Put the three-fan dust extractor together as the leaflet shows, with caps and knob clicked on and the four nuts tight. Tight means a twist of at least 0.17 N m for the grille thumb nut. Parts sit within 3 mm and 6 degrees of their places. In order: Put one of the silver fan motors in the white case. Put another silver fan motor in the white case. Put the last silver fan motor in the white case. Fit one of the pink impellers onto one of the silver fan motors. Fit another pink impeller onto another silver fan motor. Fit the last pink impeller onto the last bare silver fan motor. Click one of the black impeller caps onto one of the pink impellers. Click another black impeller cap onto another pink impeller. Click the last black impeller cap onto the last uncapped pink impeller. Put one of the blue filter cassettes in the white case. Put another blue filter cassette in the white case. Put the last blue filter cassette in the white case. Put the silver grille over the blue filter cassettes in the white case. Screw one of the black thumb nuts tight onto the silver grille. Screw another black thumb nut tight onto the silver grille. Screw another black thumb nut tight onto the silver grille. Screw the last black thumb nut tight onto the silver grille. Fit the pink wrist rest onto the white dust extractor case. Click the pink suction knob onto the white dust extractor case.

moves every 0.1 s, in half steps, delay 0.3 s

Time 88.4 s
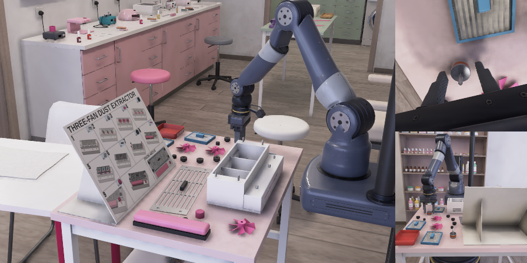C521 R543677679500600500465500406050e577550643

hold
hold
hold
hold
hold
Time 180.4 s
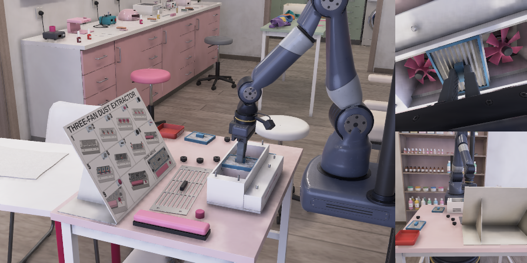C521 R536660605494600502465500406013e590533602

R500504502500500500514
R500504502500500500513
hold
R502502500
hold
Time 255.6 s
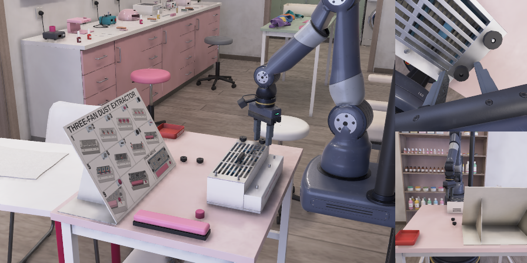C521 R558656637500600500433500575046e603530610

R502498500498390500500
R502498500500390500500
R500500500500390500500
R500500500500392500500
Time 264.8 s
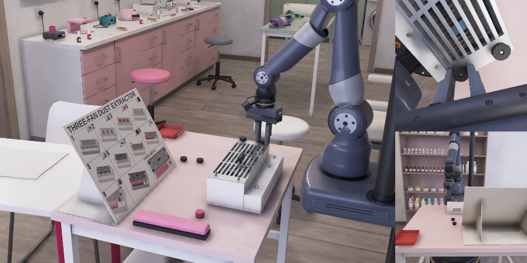C521 R557656637500600500434500575024e602531610

R500500500500566500500
hold
hold
hold
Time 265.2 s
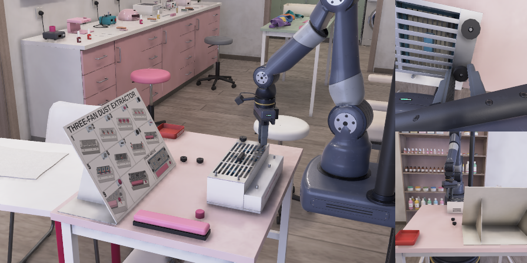C521 R557656637500600500494500600024e602531610

R500500500500500500514
R500500500500500500506
hold
hold
R502498502500476500516
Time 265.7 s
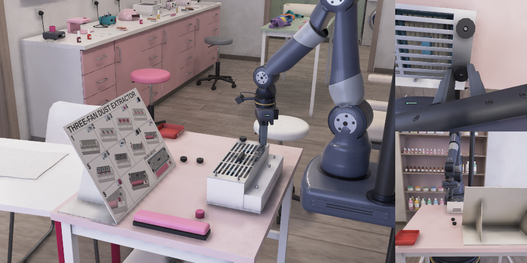C521 R557656637500600500498500600024e602531610

R502498502500430500500
R500500500500400500500
R500500500500390500500
R502500500500388500500
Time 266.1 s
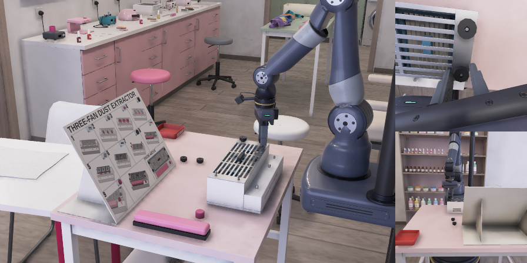C521 R557656637500600500491500600030e602531610

R502500500498390500500
R500500500498390500500
R500500502500390500500
R500500500500388500500
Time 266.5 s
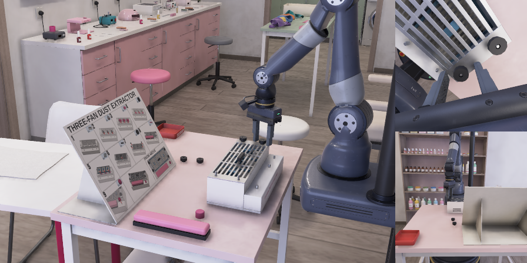C521 R558656637500600500416500555046e602531610

R500498500500390500500
R500498500500390500500
R502500500498388500500
R502500500498388500500
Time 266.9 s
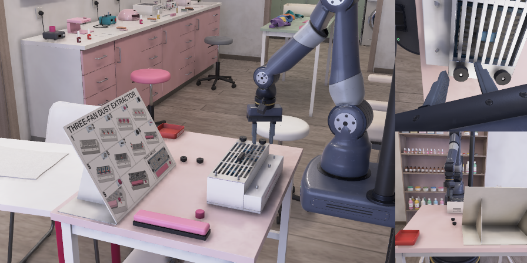C521 R557656637500600500403500475046e602531610

R500500502500390500500
R500500502500390500500
R500500500500390500500
R502500500500390500500
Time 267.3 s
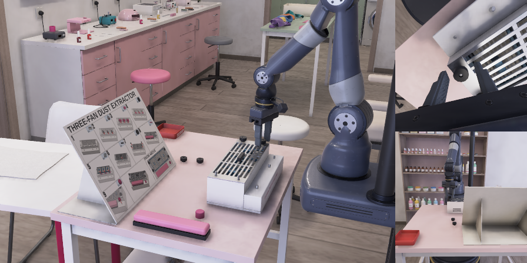C521 R557656637500600499454499411046e602531610

R502500500500390500500
R500498500500388500500
R500498500500388500500
R500500502500400500468
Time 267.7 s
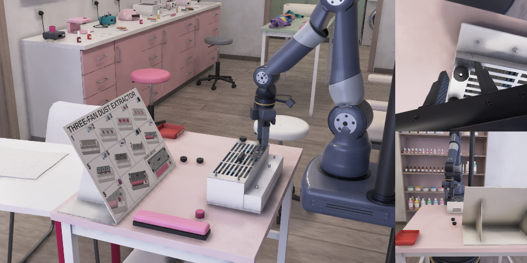C521 R558656637500600500535500406046e602531610

R502500502500418500500
R500500500500470500500
R500500500500544500500
R500500500500594500500
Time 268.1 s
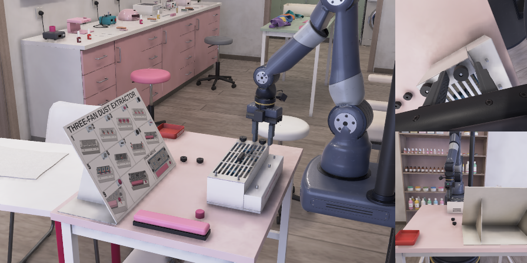C521 R557656637500600500587500451043e602531610

R500500500500610500500
R500500500500612500500
R500500500500610500500
R500500500502612500500
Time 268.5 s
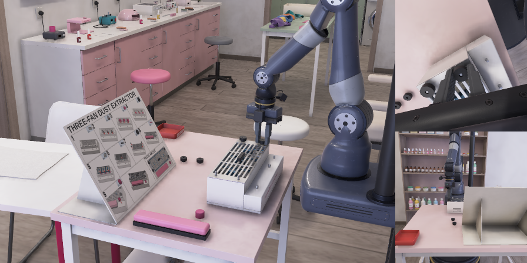C521 R557656637500600500569500428023e602531610

R500500500502610500500
R502500500500610500500
R502500500500612500500
R502500500500612500500
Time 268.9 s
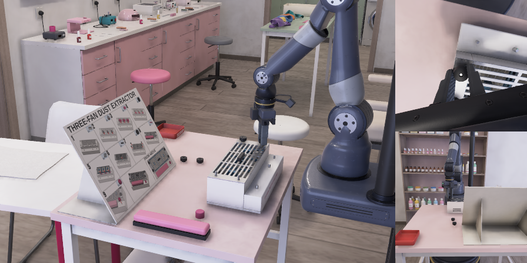C521 R557656637500600500493500400023e602531610

R500500500500612500500
R500500500500610500500
R500500500500610500500
R500500500500612500500
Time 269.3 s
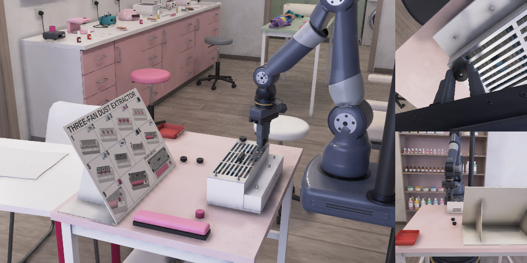C521 R557656637500600500428500431023e602531610

R500500500502612500500
R500500500502610500500
R500500500500610500500
R500500500500612502500
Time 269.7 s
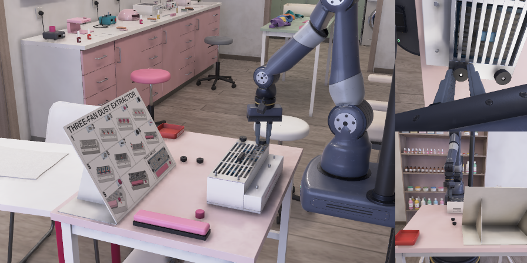C521 R558656637500600500402500518023e602531610

R500500500500610500500
R500500500500610500500
R500500500500610500500
R500500500500586500500
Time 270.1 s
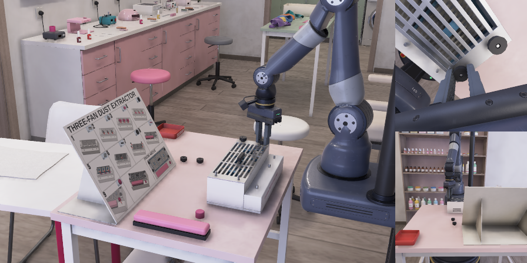C521 R557656637500600500439500579022e602531610

R500500500500544500500
hold
hold
R500500500500502500515
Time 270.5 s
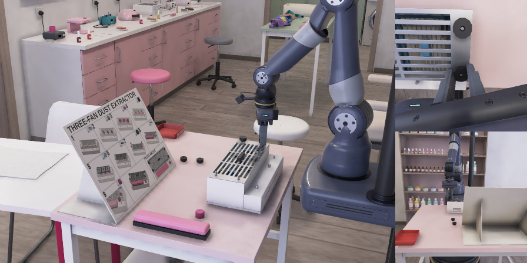C521 R557656637500600499512501599022e602531610

R500500500500502500513
hold
hold
hold
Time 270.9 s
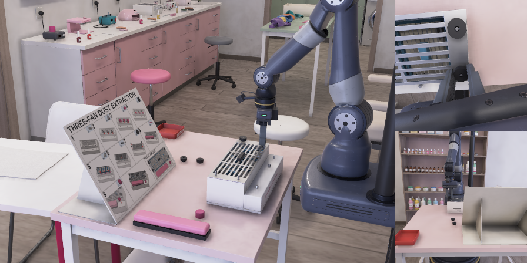C521 R557656637500600499514500599028e602531610

hold
R498482502
R492464503500496500500
R471458506500476500500
R451466510500452500500
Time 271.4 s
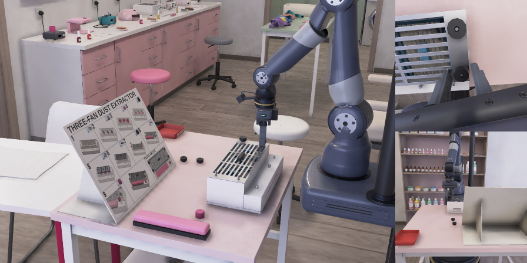C521 R557655637500600499515501599035e603530610

R443482513500434500500
R443494513500424500500
R445500512500418500500
R449504510500418500507
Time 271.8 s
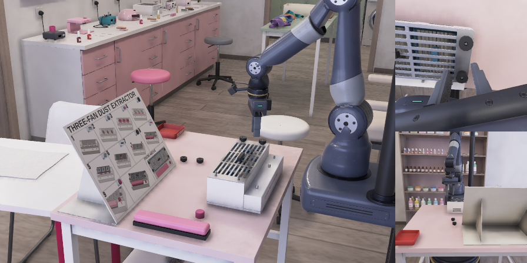C521 R548648639500600500483500599035e602531609

R451506510500418500500
R453508509500418500500
R457508511498418500500
R459508510498418500500
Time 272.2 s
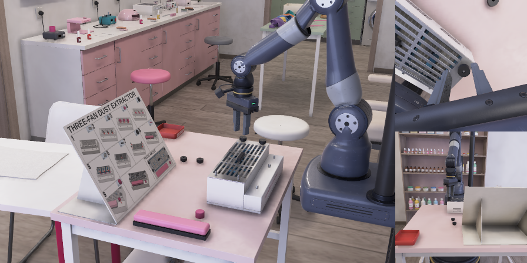C521 R537649641501600500429500570043e593533613

R459510508500418502500
R457512509500418502500
R459512508500418500500
R459514508500418500500
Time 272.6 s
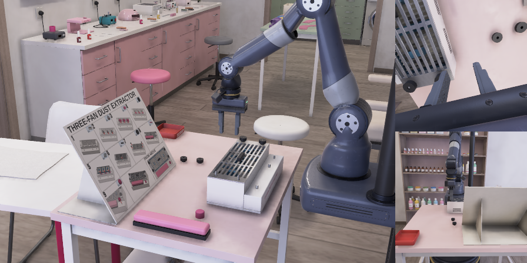C521 R528651643501600500403501524042e587536615

R459516510500418500500
R459518510498418500500
R459524508498418500500
R459530508500420500500
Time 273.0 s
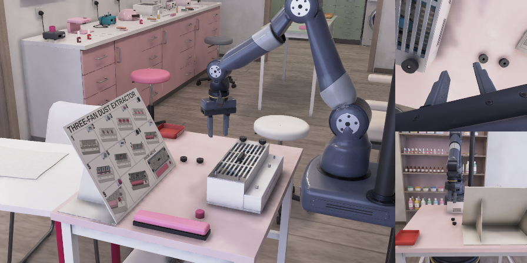C521 R518654645501600500411501455042e577541618

R461538508500418502500
R467546507500420502500
R479550505500440500500
R490548502500460500500
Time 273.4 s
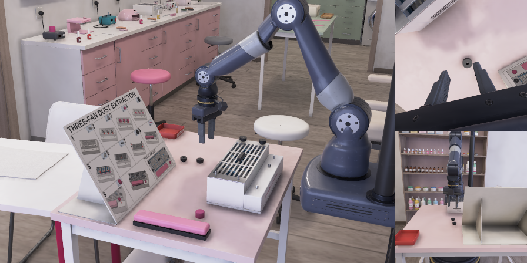C521 R509660647501600500446500416042e570545621

R496530501500480502500
hold
hold
R502498500500500500500
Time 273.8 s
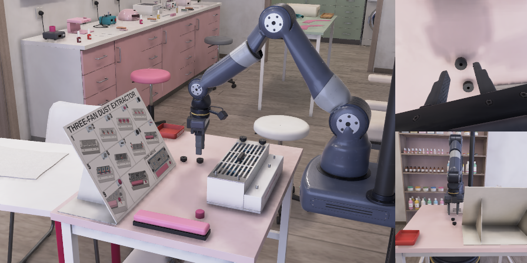C521 R505671647500600500485500401042e561553624

R502500502
R502514502
R502528502
R504538499
R502538500
